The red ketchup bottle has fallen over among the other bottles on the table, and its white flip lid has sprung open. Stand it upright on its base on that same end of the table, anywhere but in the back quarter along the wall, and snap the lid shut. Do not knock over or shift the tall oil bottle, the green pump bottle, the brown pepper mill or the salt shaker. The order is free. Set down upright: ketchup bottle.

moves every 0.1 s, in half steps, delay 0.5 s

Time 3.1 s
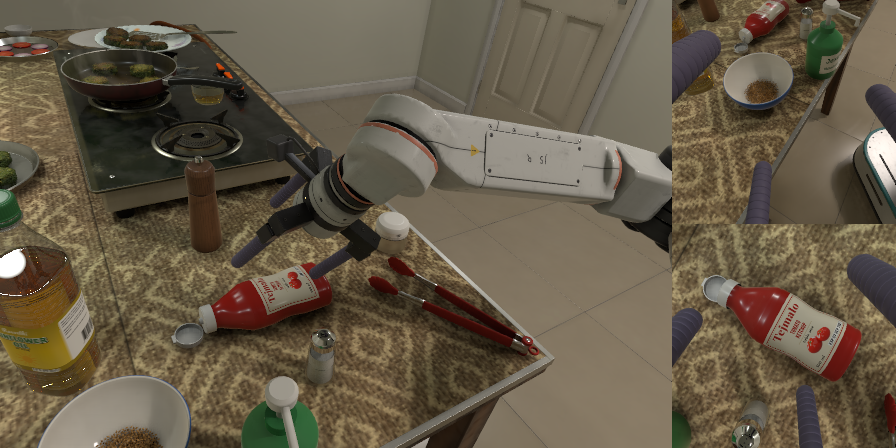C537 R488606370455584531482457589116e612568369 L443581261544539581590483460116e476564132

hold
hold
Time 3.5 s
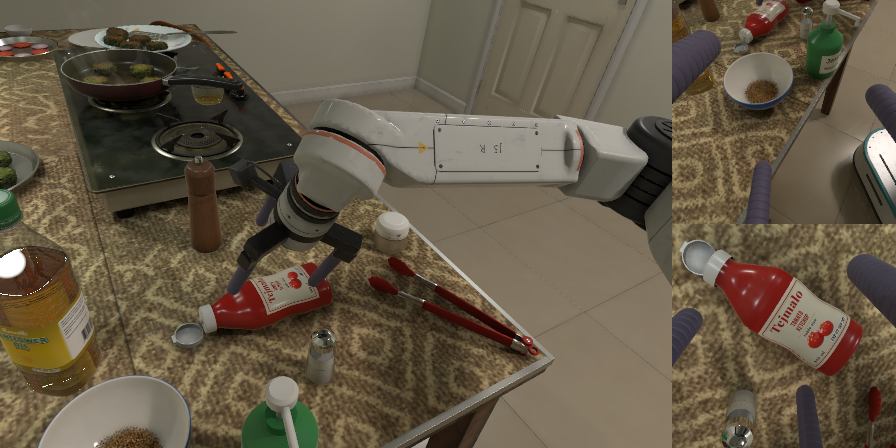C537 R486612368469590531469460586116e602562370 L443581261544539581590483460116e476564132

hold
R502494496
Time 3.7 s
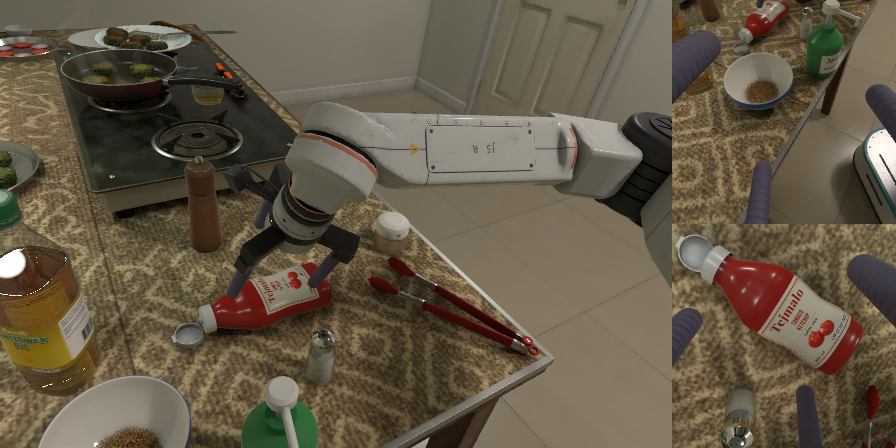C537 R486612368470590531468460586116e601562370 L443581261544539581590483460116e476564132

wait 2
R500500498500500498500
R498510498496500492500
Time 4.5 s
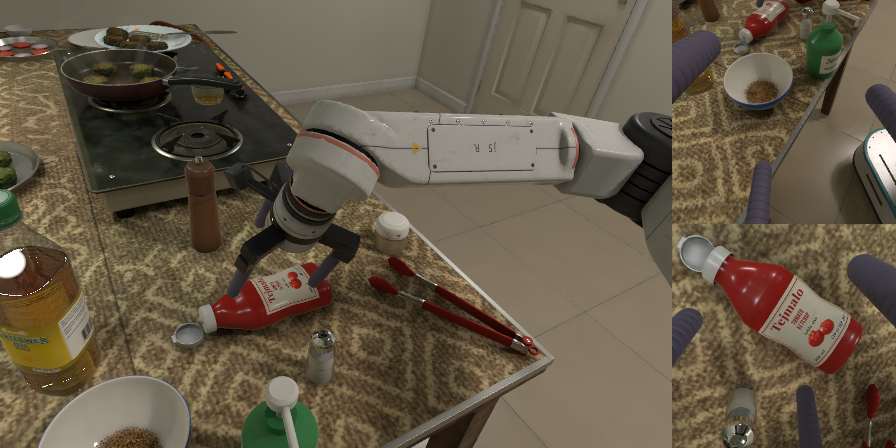C537 R486611368470590531469460586116e601561370 L443581261544539581590483460116e476564132

R494552498488504475500
R498552502493502486500
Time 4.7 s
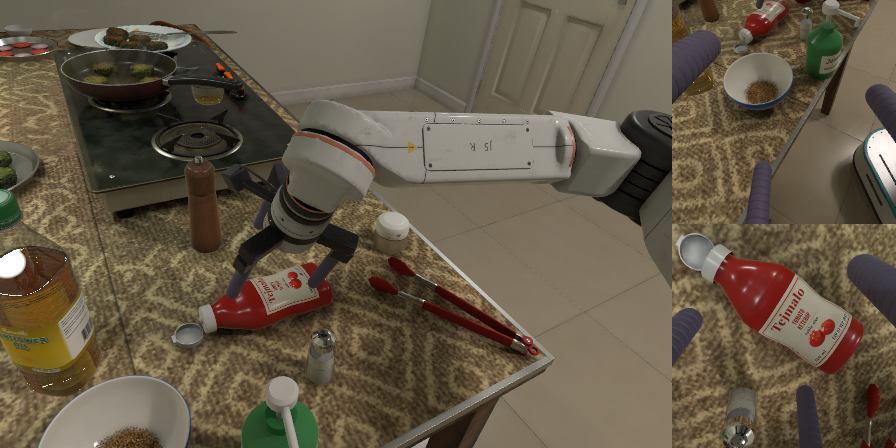C537 R486613368474592529467463587116e597559370 L443581261544539581590483460116e476564132

R500548506
R502540506500500500500
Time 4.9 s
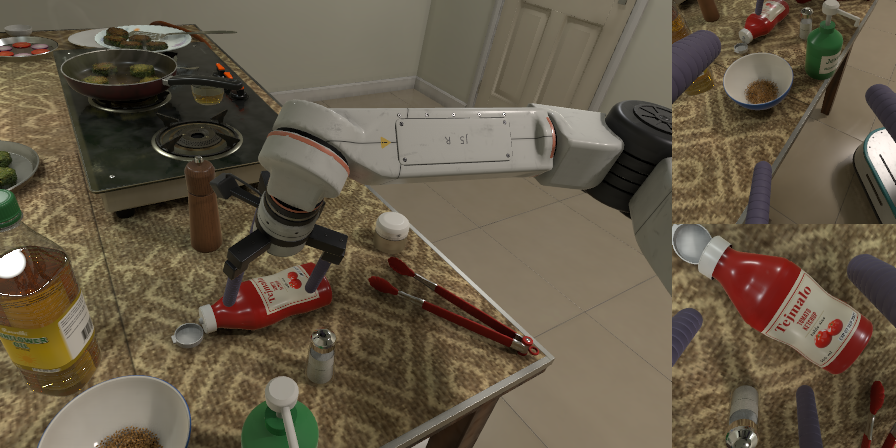C537 R484618368484596524465472589116e589556369 L443581261544539581590483460116e476564132

R502530504
R500514502
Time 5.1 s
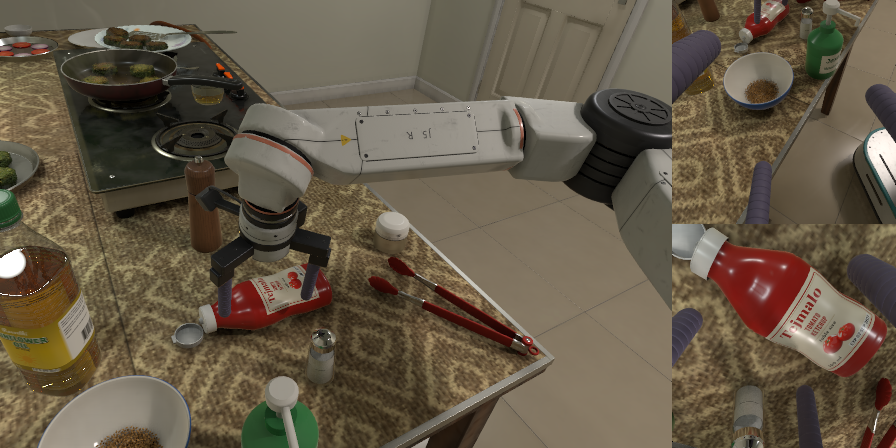C537 R483624368496598519464481591116e582555368 L443581261544539581590483460116e476564132

hold
hold
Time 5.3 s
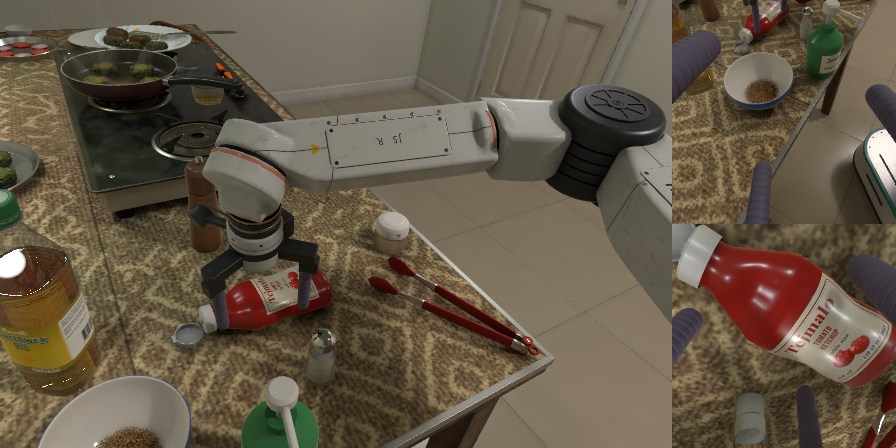C537 R483630368500599517464484592116e580556368 L443581261544539581590483460116e476564132

hold
R502498498
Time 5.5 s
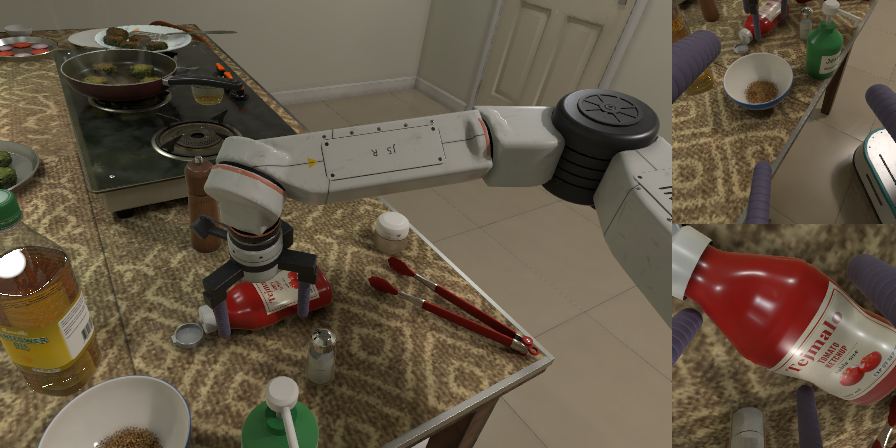C537 R483635369500599517464484592116e580557368 L443581261544539581590483460116e476564132

hold
hold
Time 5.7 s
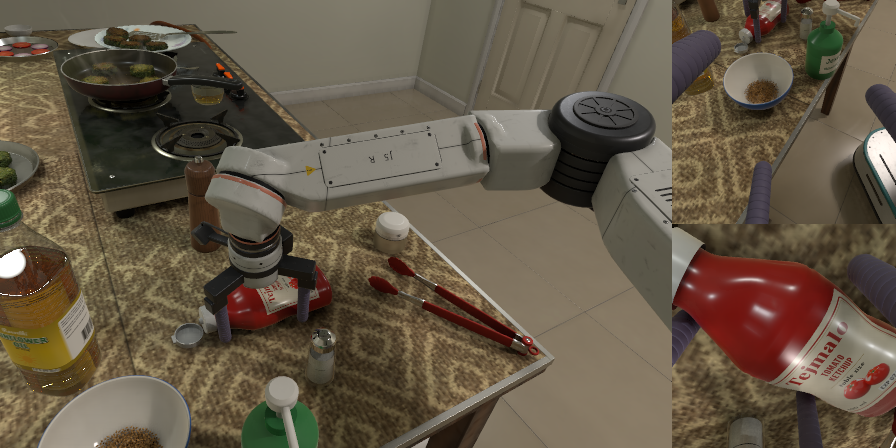C537 R483636370500599517464484592116e580557368 L443581261544539581590483460116e476564132

R504498498
hold
hold
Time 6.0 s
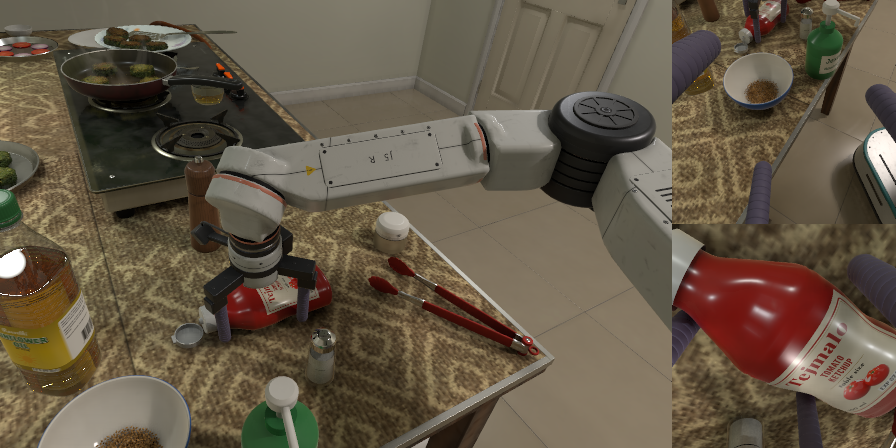C537 R483636369500599517464484592116e580557368 L443581261544539581590483460116e476564132

hold
R500500498500500500460
R500500498500500500460
R502500498500500500460
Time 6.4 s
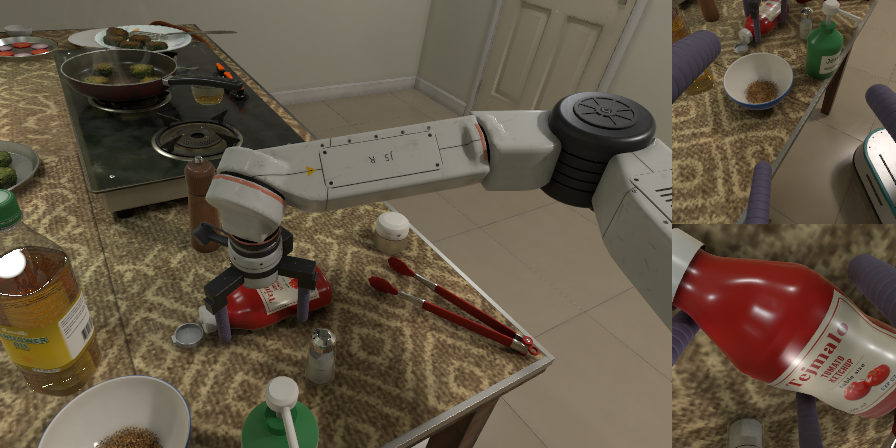C537 R483636369500599517464484592116e580557368 L443581261544539581590483460116e476564132

R502498498500500500460
R502498498500500500490
R502494498500500500490
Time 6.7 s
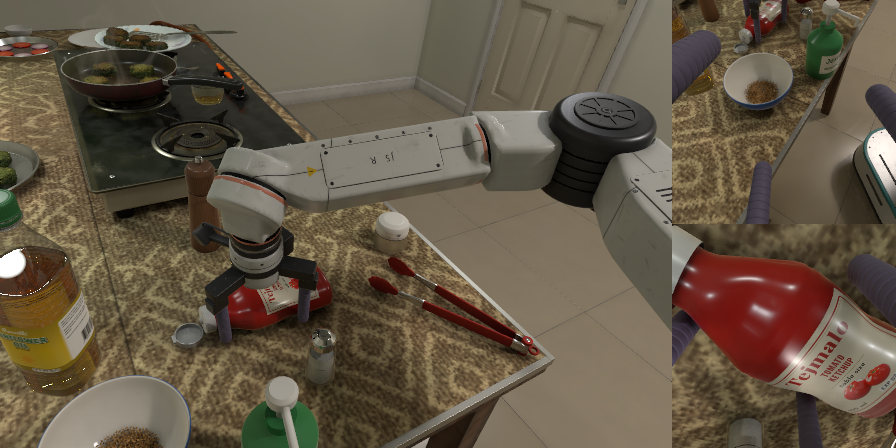C537 R483636369500599517464484592116e580557368 L443581261544539581590483460116e476564132

R502480498500500500490
R500464498500500502500
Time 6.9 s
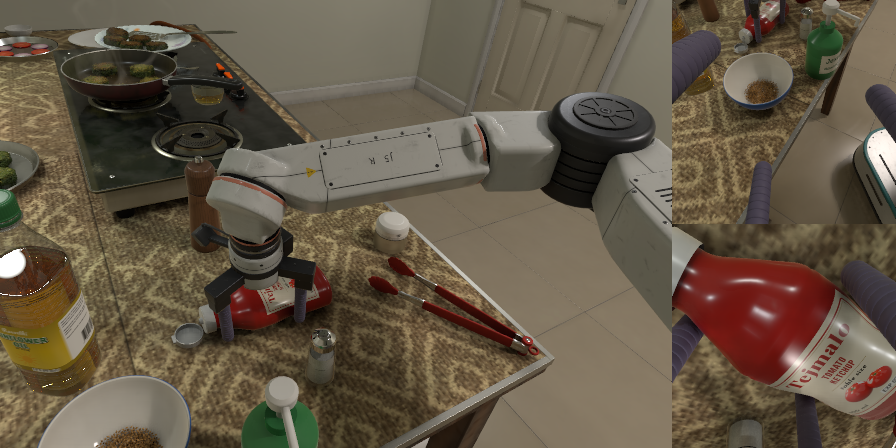C537 R483637369500599517464484592099e580557368 L443581261544539581590483460116e476564132

R494454496493496508500
R490452493485492517500
R485458491481492521500
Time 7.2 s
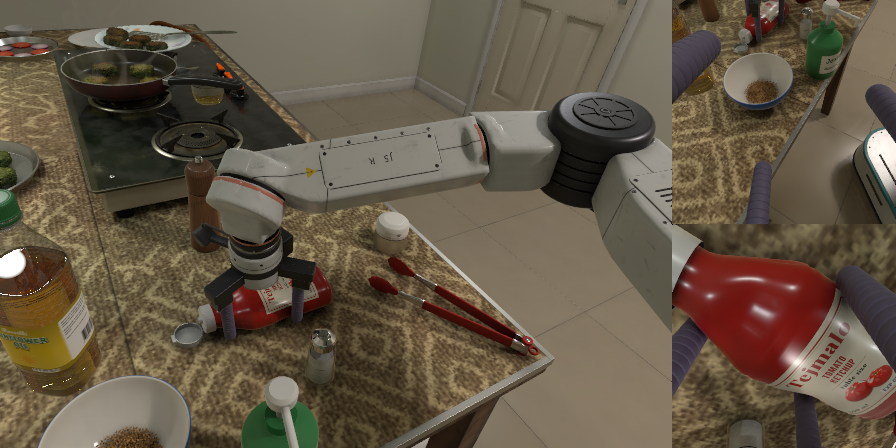C537 R483637369500599517464484592099e580557368 L443581261544539581590483460116e476564132

R483466491477492523500
R481468491476490526500
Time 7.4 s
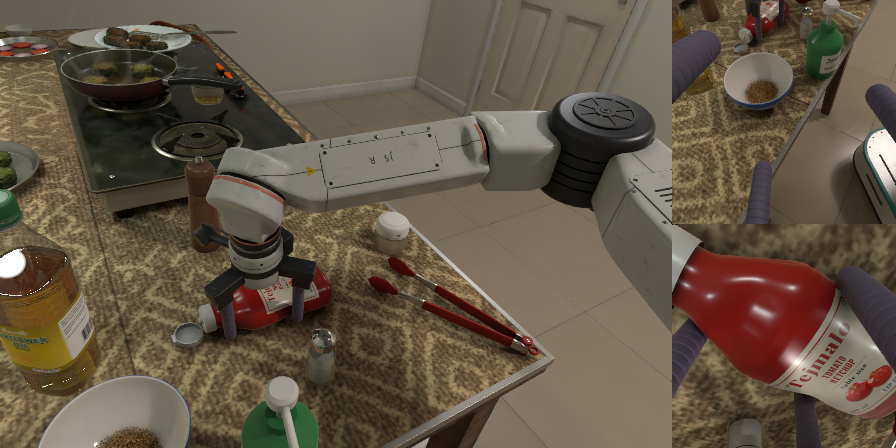C537 R483635370500599516464485592099e581556368 L443581262544539581590483460116e476564132

R481468491476488526500
R483466489476490526500
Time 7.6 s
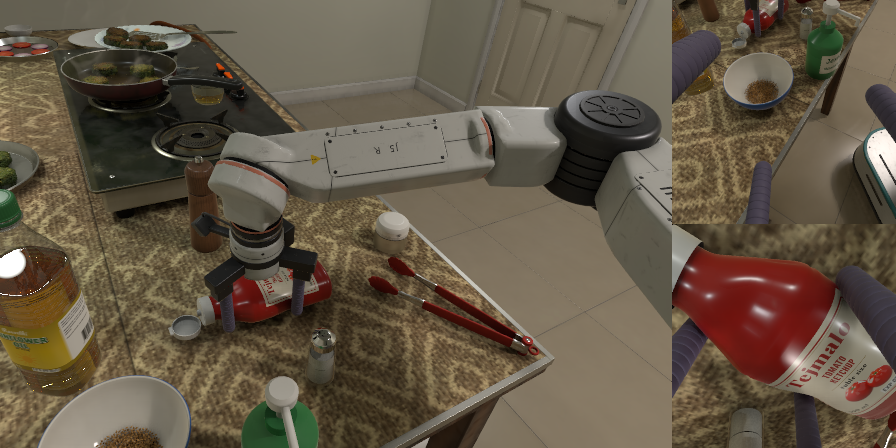C537 R482630369495599512463487592099e584557369 L443581261544539581590483460116e476564132

R483464489476490526500
R485464491478490525500
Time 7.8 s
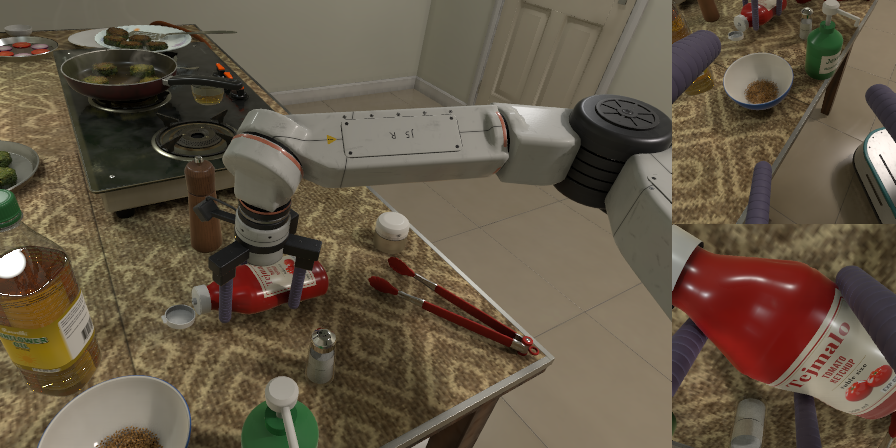C537 R480627368486599503461492592099e588559370 L443581261544539581590483460116e476564132

R485464491478488525500
R485462491476488526500
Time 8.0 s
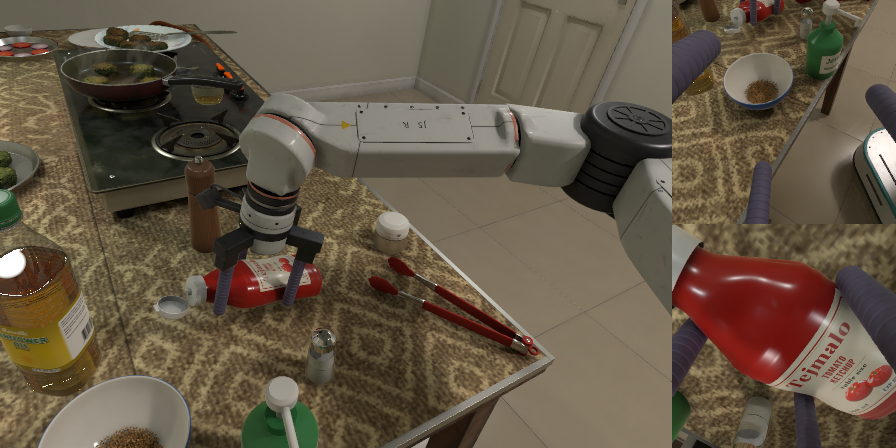C537 R478624367477597493458497590099e592561370 L443581261544539581590483460116e476564132

R485462489476488526500
R489464489476488526500
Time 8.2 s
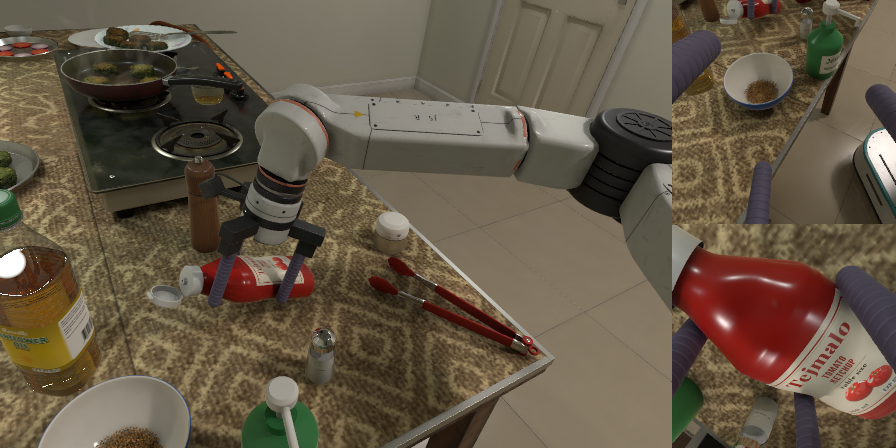C537 R476621366468593482454502589099e595562370 L443581261544539581590483460116e476564132

R491464491475488524500
R493468490475488524500
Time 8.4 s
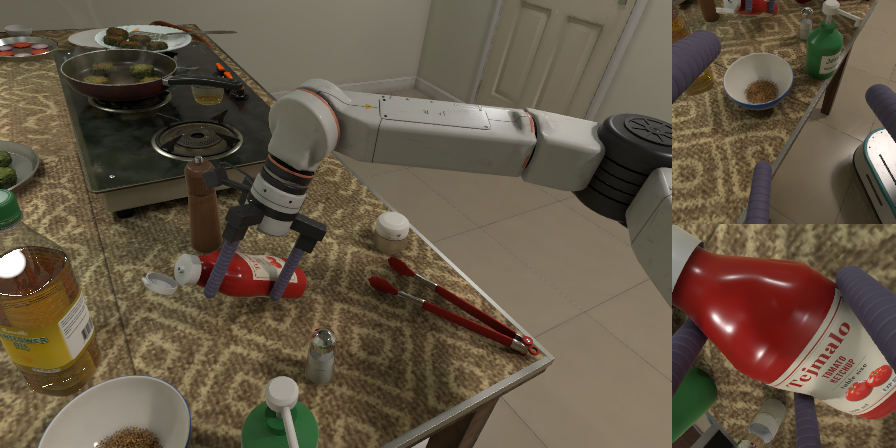C537 R474618365460587472450505586099e598564370 L443581261544539581590483460116e476564132

R493472488475488524500
R499482488473488524500
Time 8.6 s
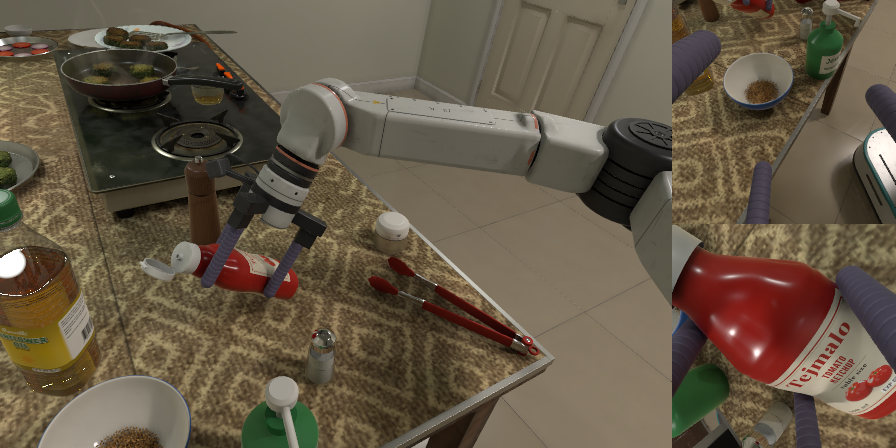C537 R472614365454580462445508583099e599564370 L443581261544539581590483460116e476564132

R503488488473488524500
R503496490473490522500
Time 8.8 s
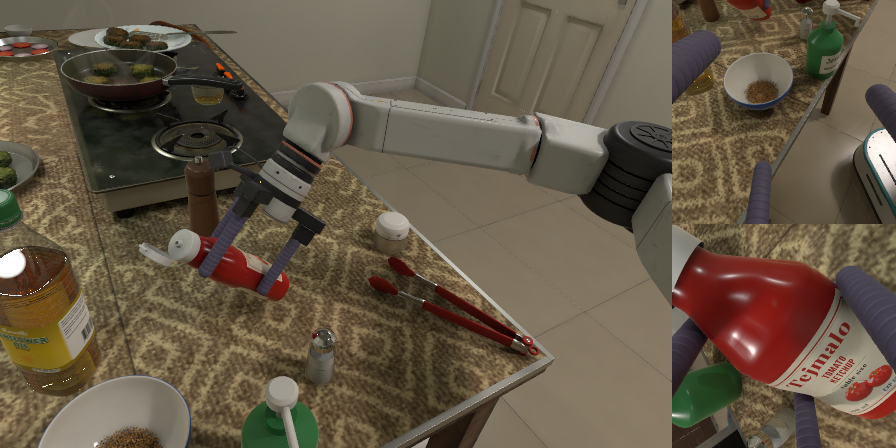C537 R471611364449571452440511579099e599565370 L443581261544539581590483460116e476564132

R501498492473490522500
R502500494473490524500
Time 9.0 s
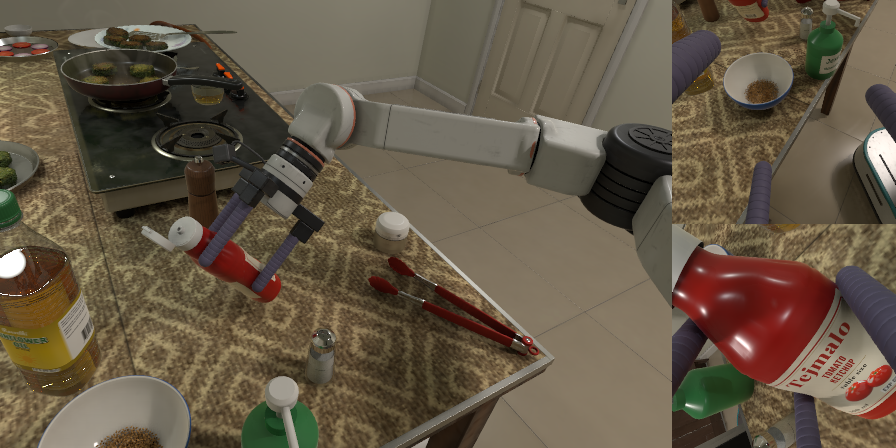C537 R470608363445561443435513575099e599566370 L443581261544539581590483460116e476564132

R502500494473492522500
R500498494477494519500
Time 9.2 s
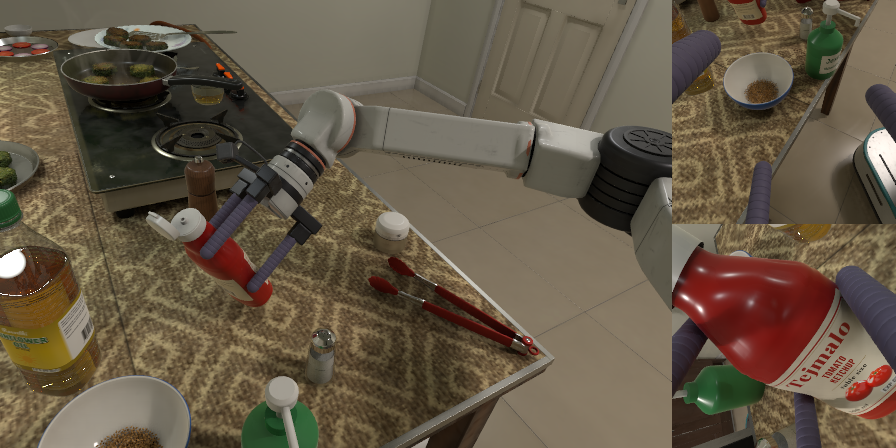C537 R470607361443549434431514571099e599567370 L443581261544539581590483460116e476564132

R500496494483494517500
R502496496491498509500
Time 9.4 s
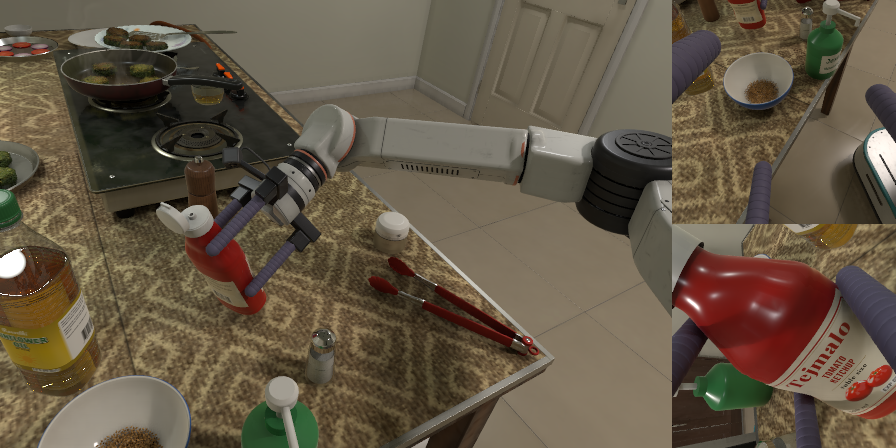C537 R470607361442537427427516566099e596568370 L443581261544539581590483460116e476564132

hold
hold
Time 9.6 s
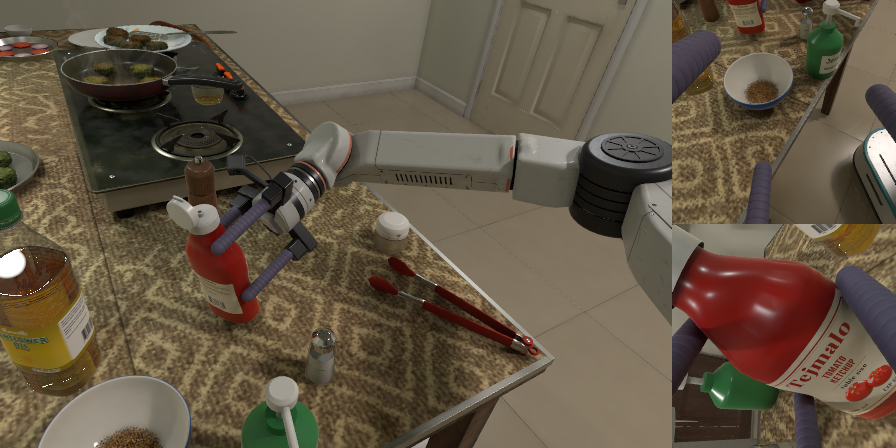C537 R470608360443524422423516561099e593570370 L443581261544539581590483460116e476564132

hold
R502500496
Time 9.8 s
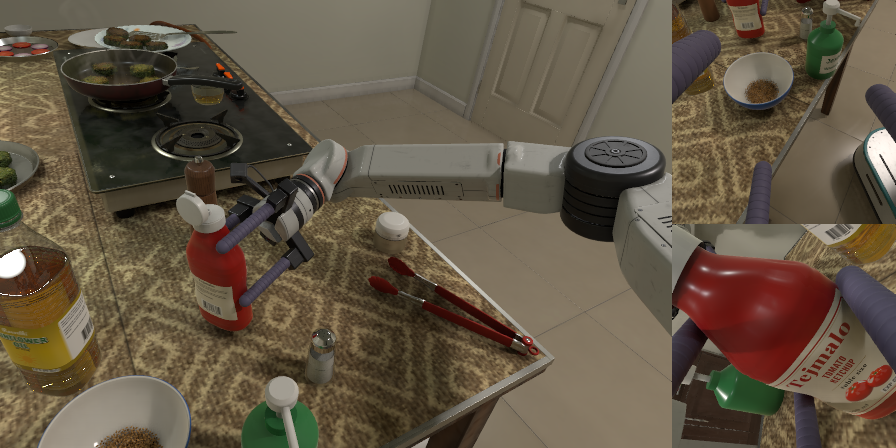C537 R470608360443513419420515558099e591571370 L443581262544539581590483460116e476564132

R502506496500498502500
R502512496
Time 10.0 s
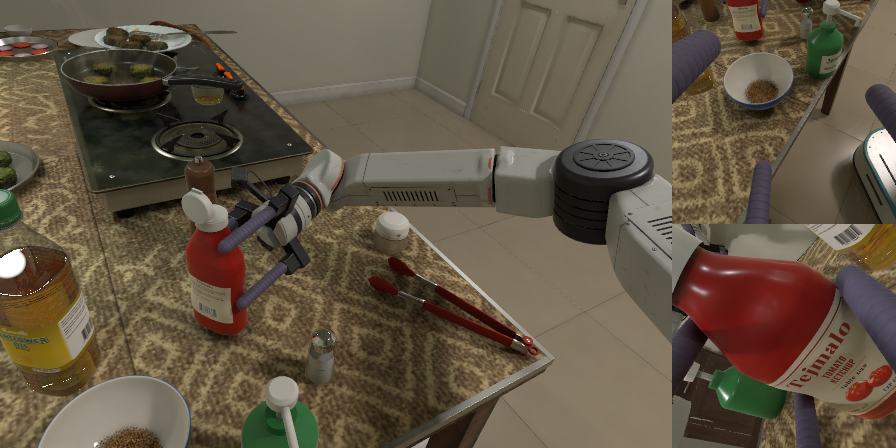C537 R470608360443510418420515558099e591572370 L443581262544539581590483460116e476564132

R500514498
R502512498500500500500
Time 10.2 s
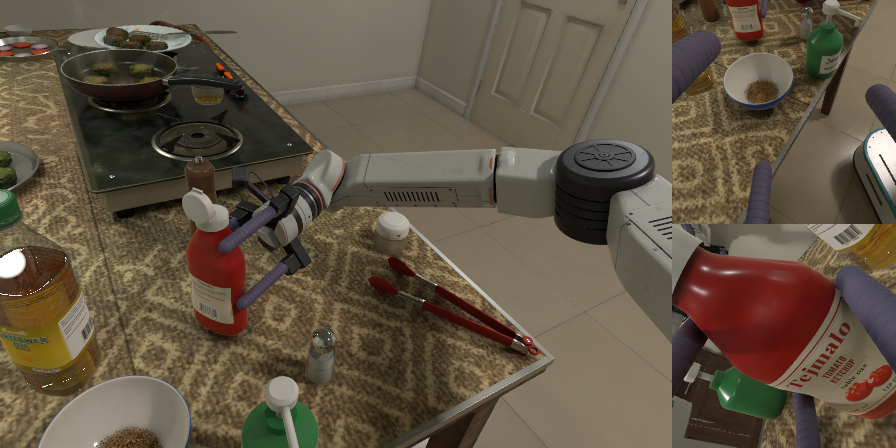C537 R470608360443510418420515558099e591572370 L443581261544539581590483460116e476564132

R502508496
hold
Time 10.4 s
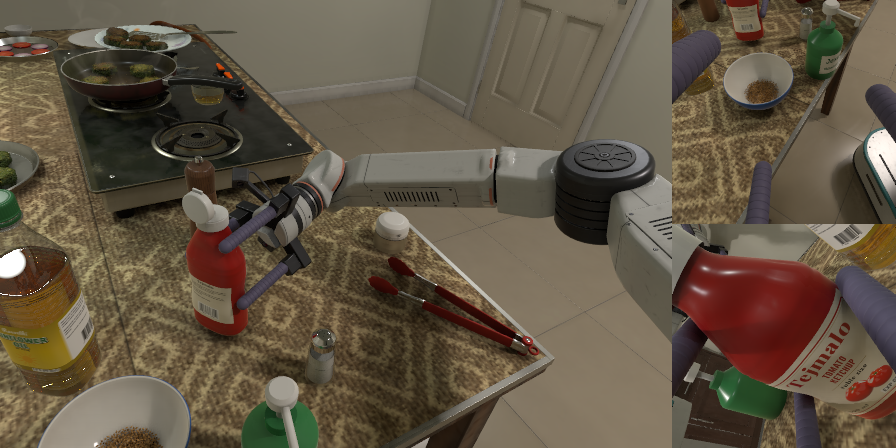C537 R470609360443510418420515558099e590572370 L443581261544539581590483460116e476564132

hold
hold
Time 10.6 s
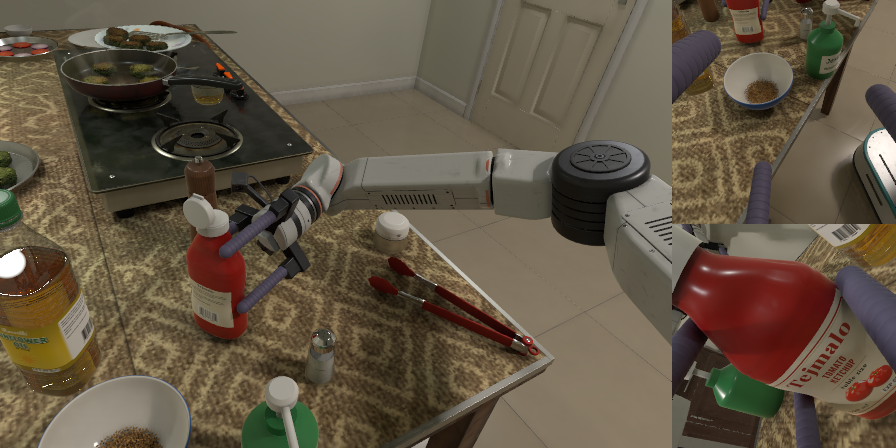C537 R470611360444510418419515557099e589572370 L443581261544539581590483460116e476564132

R502504496500500500517
hold
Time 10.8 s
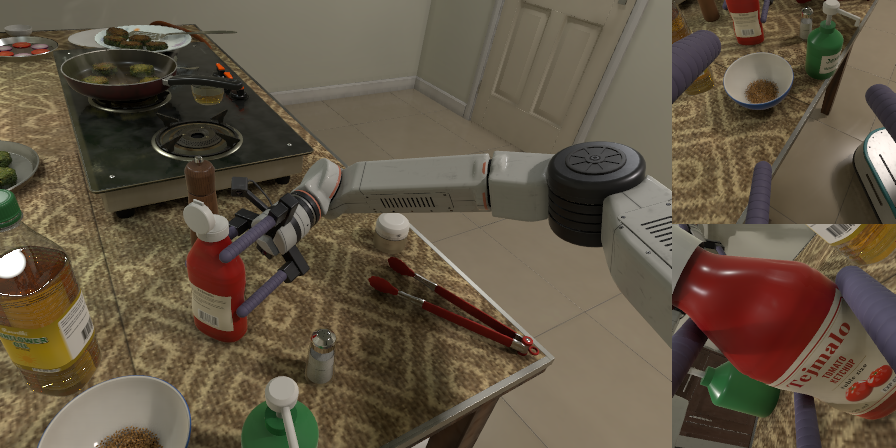C537 R470612360444510418419515557099e589573370 L443581261544539581590483460116e476564132

hold
hold
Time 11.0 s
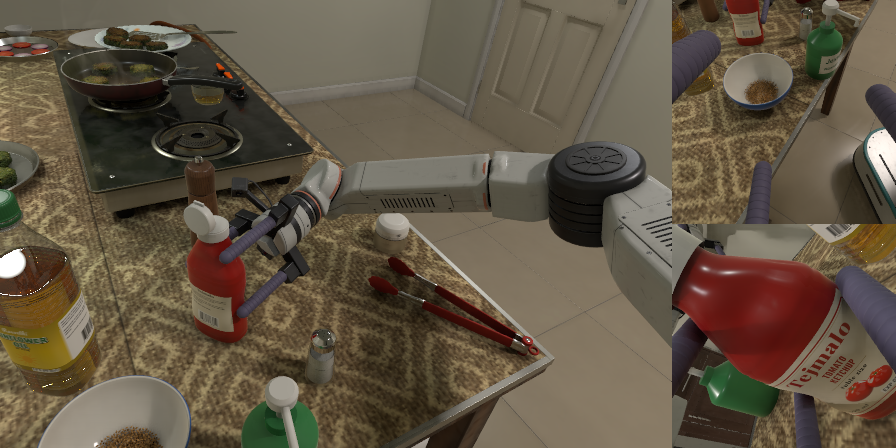C537 R470612360444510418419514557099e588573370 L443581261544539581590483460116e476564132

R502484496504500498500
R501460490510500493500
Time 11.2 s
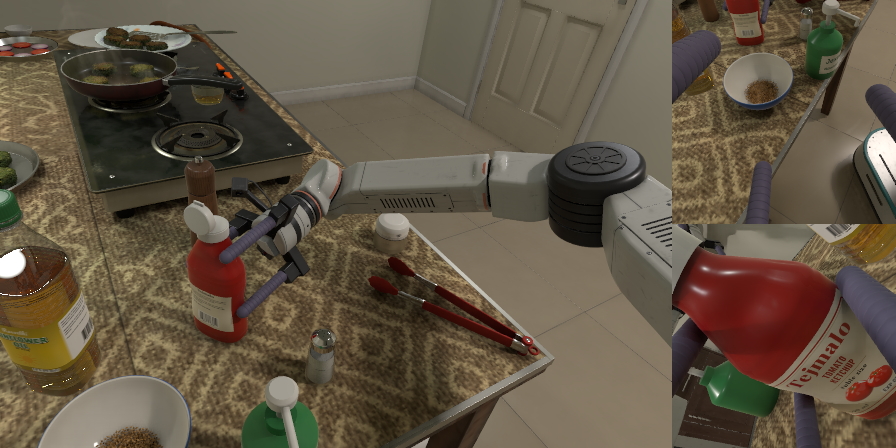C537 R470612360444510418419514557099e588573370 L443581261544539581590483460116e476564132

R499434484517500489500
R499416482523500485500
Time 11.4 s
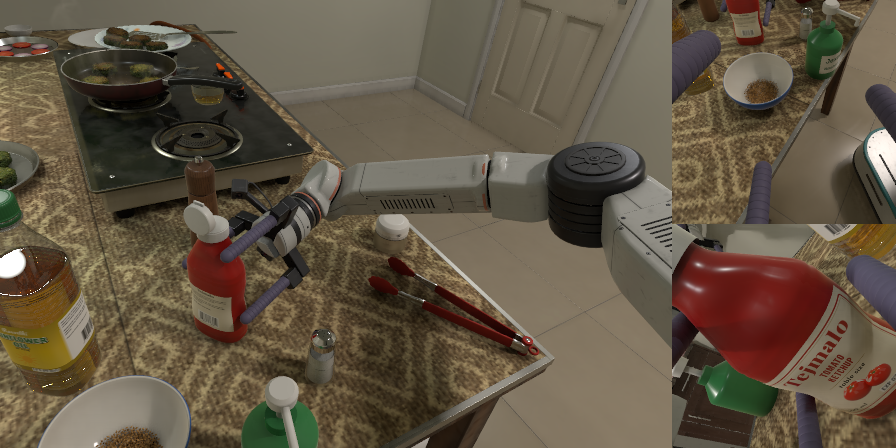C537 R469613360444510418419515557116e588573370 L443581261544539581590483460116e476564132

R495408476525500482500
R488410473525500482500
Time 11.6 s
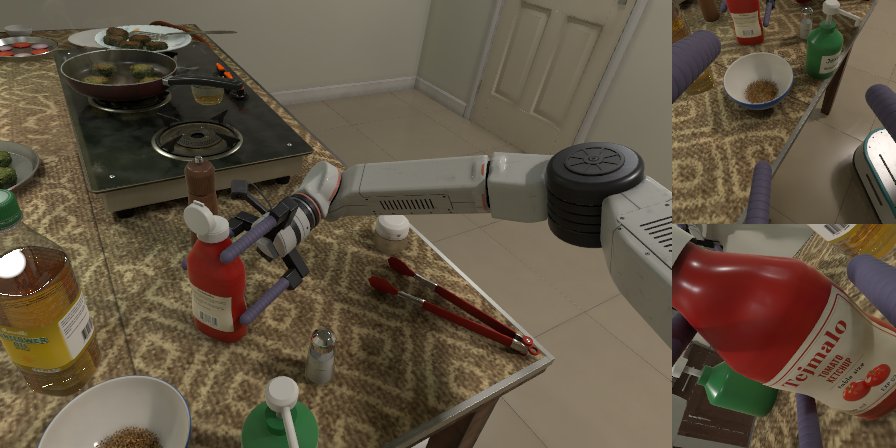C537 R469612359444511418419515557116e589572370 L443581261544539581590483460116e476564132

R478414469523498485500e474478500
R470418464523498485500e458472497
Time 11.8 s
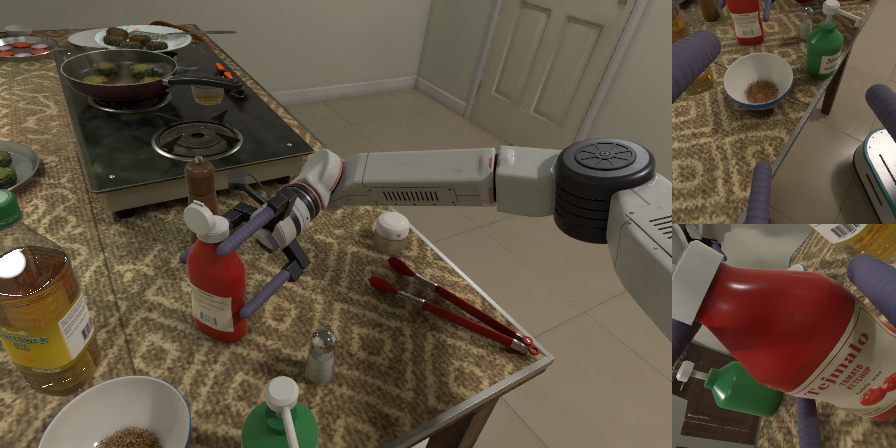C537 R469605358444518419420514558116e592570370 L443581262544539581590483460116e476564132

R464424462523500485500
R460422462521500485500
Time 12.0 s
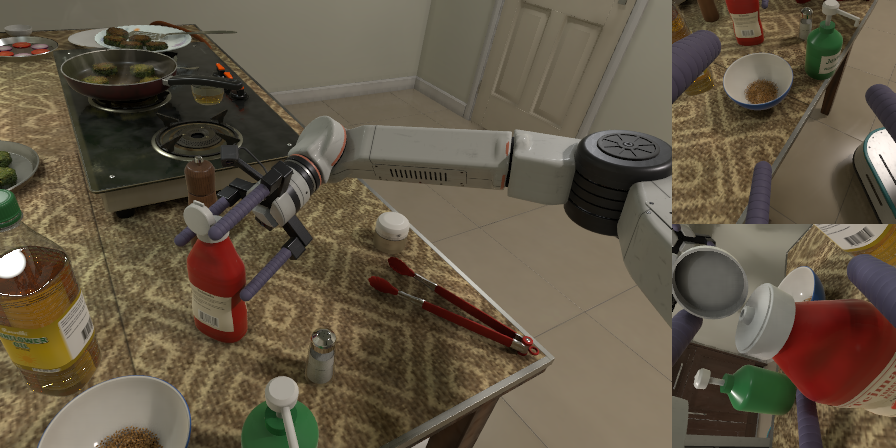C537 R469595356446530421421514560116e595566370 L443581261544539581590483460116e476564132

R454442475517500489500
R446476495510500495500
